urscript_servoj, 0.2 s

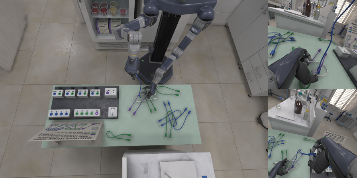R joints 43 100 -52 65 69 -92 38, 622 -283 1159, 6 22 -97, 97 -25 0, 3, tips 18 34 107, 19 57 108, 6 45 62, -10 43 55, -22 42 51. L joints -42 38 9 55 -19 -33 80, 619 -199 801, 27 -74 -62, -94 -34 0, 17, tips 17 -24 106, 18 -69 107, 6 -43 74, -10 -40 66, -22 -39 59. Torso joints 509. Base. Camera 1026 -303 1963, -36 1 -93, -7 100 4
servoj([0.7443, 1.7435, -0.9005, 1.1418, 1.2100, -1.6032, 0.6609]) # right
rq_move(248) # right
set_thumb([0.018, 0.034, 0.107]) # right
set_index([0.019, 0.057, 0.108]) # right
set_middle([0.006, 0.045, 0.062]) # right
set_ring([-0.010, 0.043, 0.055]) # right
set_little([-0.022, 0.042, 0.051]) # right
servoj([-0.7347, 0.6671, 0.1586, 0.9651, -0.3240, -0.5798, 1.3894]) # left
rq_move(210) # left
set_thumb([0.017, -0.024, 0.106]) # left
set_index([0.018, -0.069, 0.107]) # left
set_middle([0.006, -0.043, 0.074]) # left
set_ring([-0.010, -0.040, 0.066]) # left
set_little([-0.022, -0.039, 0.059]) # left
set_torso([0.509])
set_base([0.000, 0.000, 0.0000])

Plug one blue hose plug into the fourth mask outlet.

rq_move(254) # right
set_thumb([0.018, 0.043, 0.102]) # right
set_index([0.020, 0.050, 0.103]) # right
set_middle([0.006, 0.044, 0.063]) # right
set_ring([-0.010, 0.044, 0.055]) # right
servoj([-0.7322, 0.6815, 0.1591, 0.9482, -0.3079, -0.5964, 1.3815]) # left
set_thumb([0.017, -0.025, 0.106]) # left
set_little([-0.021, -0.039, 0.059]) # left
